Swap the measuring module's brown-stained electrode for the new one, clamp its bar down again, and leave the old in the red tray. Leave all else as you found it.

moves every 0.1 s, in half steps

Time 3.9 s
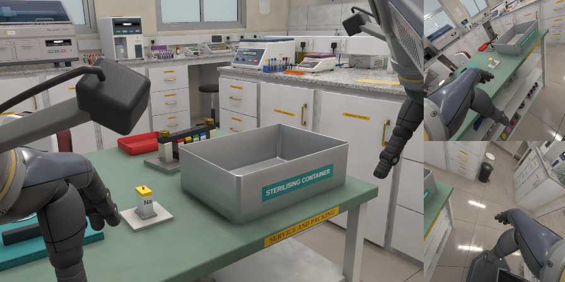C517 R566541364486599508594511531096t515488623i521606624m504606625r487607622l472604602e530511278 L472542320517597520510518402096t515512623i521394624m504394625r487393622l472396602e487560246

R502500499 L502498499
R502494499 L502492499
R504480499e499480503 L504480499e498482501
R504464499e501464502 L504464499e502466499
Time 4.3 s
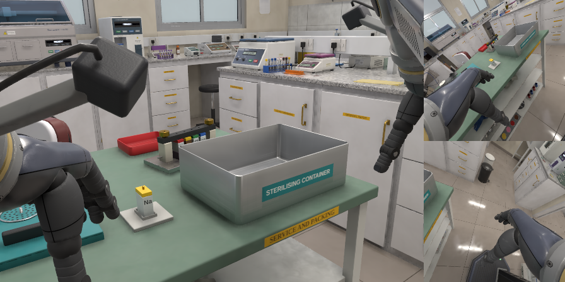C517 R566538364486599508594511531096t515488623i521606624m504606625r487607622l472604602e529509278 L472539320517597520510518402096t515512623i521394624m504394625r487393622l472396602e486558246

R504458499e501458502 L504456499e502458499
R504462499e500462500 L503460497e504460499
R504474499e500472500 L502474499e506470498
R502490499 L502490499
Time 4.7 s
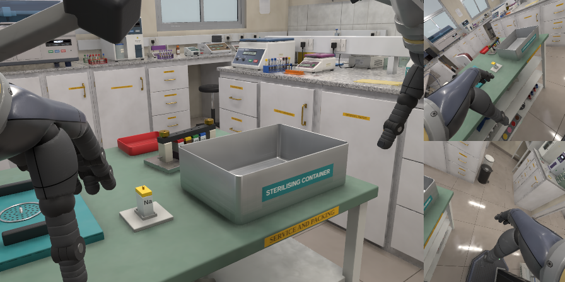C517 R566531364486599508594511531096t515488623i521606624m504606625r487607622l472604602e530501278 L472532320517597520510518402096t515512623i521394624m504394625r487393622l472396602e487550246

hold
hold
hold
hold
hold
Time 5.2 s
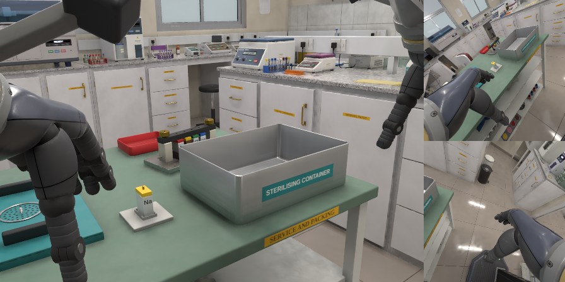C517 R566531364486599508594511531096t515488623i521606624m504606625r487607622l472604602e530501278 L472532320517597520510518402096t515512623i521394624m504394625r487393622l472396602e487550246

B500497502
B501492504
L504498501 B502486506
R507500502 B503481509
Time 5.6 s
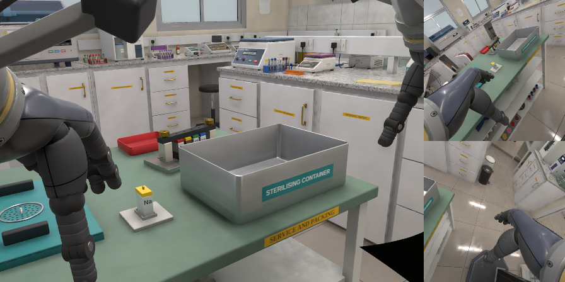C517 R567531366486599508594511532096t515488623i521606624m504606625r487607622l472604602e532500279 L474532321517597520511518402096t515512623i521394624m504394625r487393622l472396602e489550247

B504476511
B505471513
B505466516
B506462518
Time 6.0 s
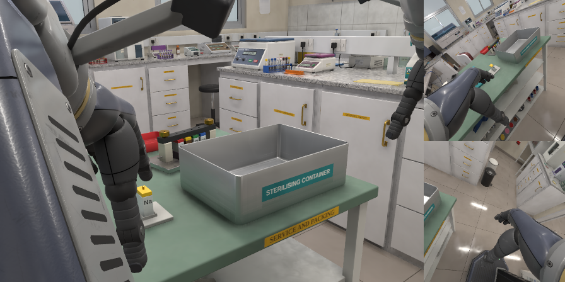C517 R573531375485599507592511537096t515488623i521606624m504606625r487607622l472604602e541500286 L482532325516597521516518403096t515512623i521394624m504394625r487393622l472396602e500550252

B507458520
B507454522
B508450524
B509447525
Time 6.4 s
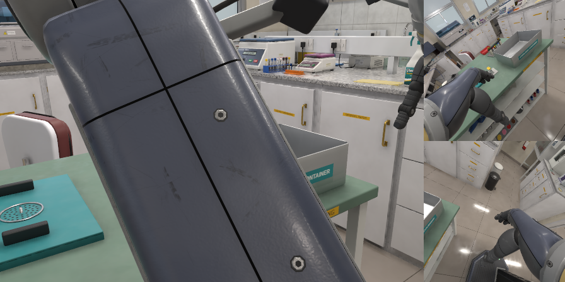C517 R581531388485599506590511543096t515488623i521606624m504606625r487607622l472604602e555500297 L494532332514597522522518404096t515512623i521394624m504394625r487393622l472396602e516550260

B509443527
B510440528
B511437530
B511435531
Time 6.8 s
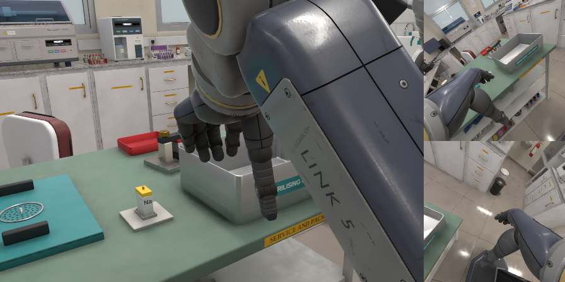C517 R590531406484599505585511551096t515488623i521606624m504606625r487607622l472604602e571500312 L508532343512597523531518407096t515512623i521394624m504394625r487393622l472396602e536550273

B511433532
B511432532
B512430533
B512429534
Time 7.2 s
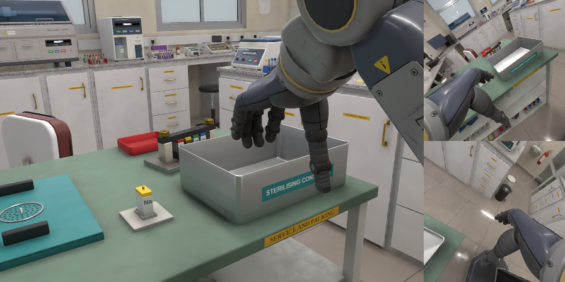C517 R598531428484599503580511559096t515488623i521606624m504606625r487607622l472604602e589500332 L523532356510597524540518410096t515512623i521394624m504394625r487393622l472396602e558550289

B512428534
B513428534
B513428534
B512429534
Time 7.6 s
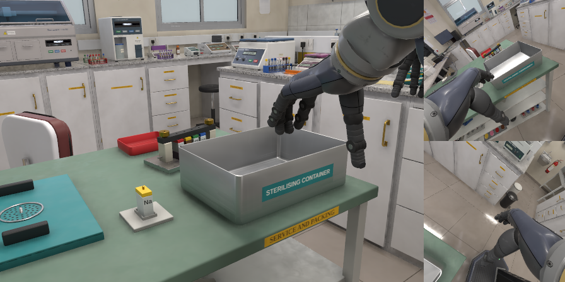C517 R604531451484599502573511567096t515488623i521606624m504606625r487607622l472604602e605500355 L537532372507597525550518415096t515512623i521394624m504394625r487393622l472396602e579550309

B512430533
B512432533
B511433532
B511435531
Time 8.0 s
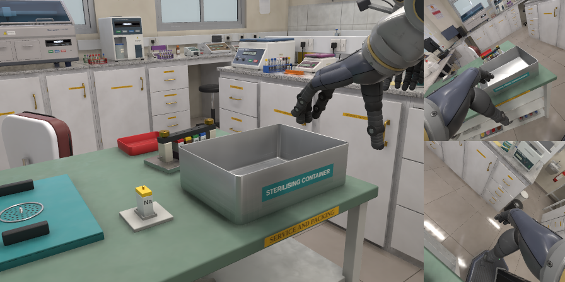C517 R608531473484599500566511574096t515488623i521606624m504606625r487607622l472604602e619500378 L549532388505597526558518420096t515512623i521394624m504394625r487393622l472396602e597550329

B511437530
B510439529
B509442527
B509446525
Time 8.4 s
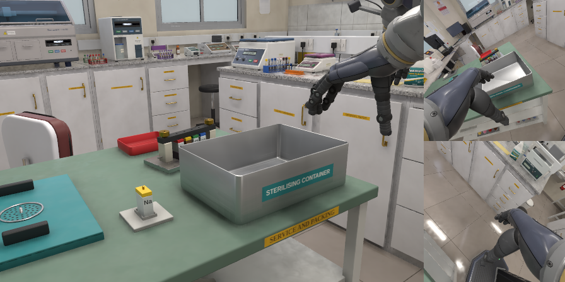C517 R609531493484599498559511580096t515488623i521606624m504606625r487607622l472604602e628500400 L558532403503597526565518426096t515512623i521394624m504394625r487393622l472396602e611550349

B508450524
B507454522
B507457520
B506461518
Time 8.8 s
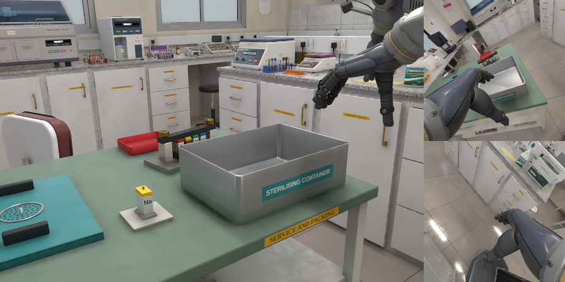C517 R609531508484599497554511584096t515488623i521606624m504606625r487607622l472604602e634500417 L564532415501597526569518430096t515512623i521394624m504394625r487393622l472396602e621550365

B505466516
B505471514
B504476512
B503481509
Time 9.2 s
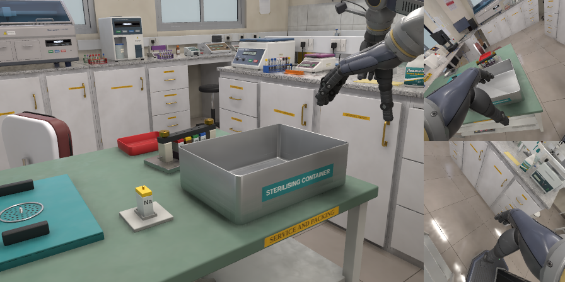C517 R608531518484599496550511586096t515488623i521606624m504606625r487607622l472604602e638500428 L567532423500597526572518433096t515512623i521394624m504394625r487393622l472396602e626550376

B502486507
B501491505
B501496502
B503496502
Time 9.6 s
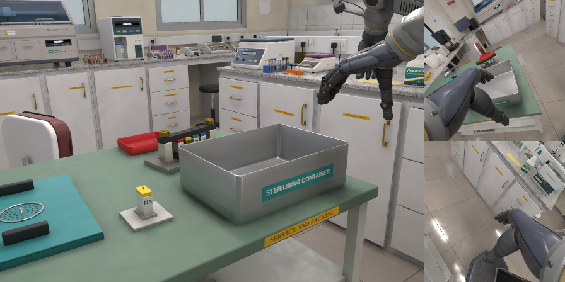C517 R607531520484599496549511586096t515488623i521606624m504606625r487607622l472604602e638500432 L568532424499597526573518434096t515512623i521394624m504394625r487393622l472396602e628550379

B508492505
B515486509
B522480513
B528474516
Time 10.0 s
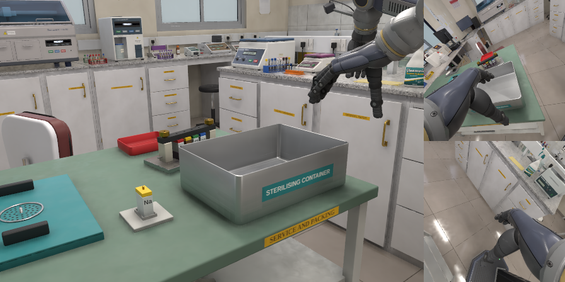C517 R600531526484599496546511588096t515488623i521606624m504606625r487607622l472604602e634500438 L563532429499597526575518437096t515512623i521394624m504394625r487393622l472396602e625550385

B534469519
B539465523
B543461526
B546458527
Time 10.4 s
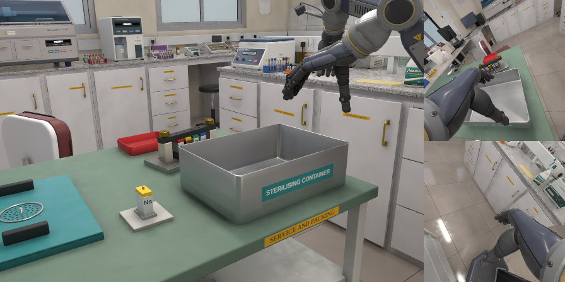C517 R581531541484599495540511591096t515488623i521606624m504606625r487607622l472604602e623500455 L552532442497597526580518442096t515512623i521394624m504394625r487393622l472396602e618550402

B548457528
B550456529
B550455530
B550455529
